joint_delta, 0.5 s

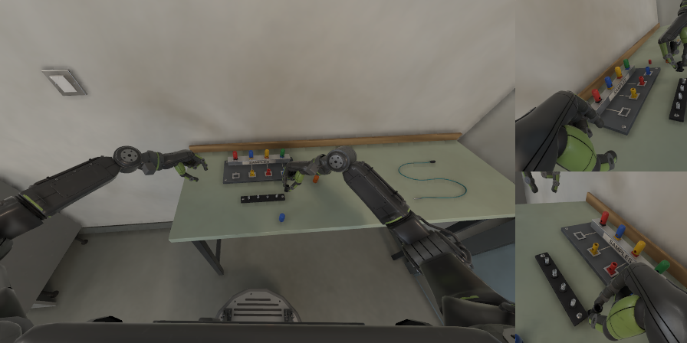R joints 37 35 -38 97 67 -68 4, 492 -109 56, -20 26 -94, 79 61 0, 2, tips 15 34 125, 16 58 126, 7 44 67, -10 41 59, -22 40 54. L joints 57 62 -71 91 121 -36 -32, 520 219 94, 0 -45 -89, -77 57 -29, 22, tips 15 -21 124, 15 -73 125, 6 -44 74, -10 -40 66, -21 -39 60. Torso joints 472. Base. Camera 102 1 579, 66 1 -75, 1 -100 0

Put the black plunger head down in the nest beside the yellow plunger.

R515402466539249469814498t501509498i501492498m500500500r500500501l500500501 Lt500500500i500500500m500500500r500500499l500500500 B500500500
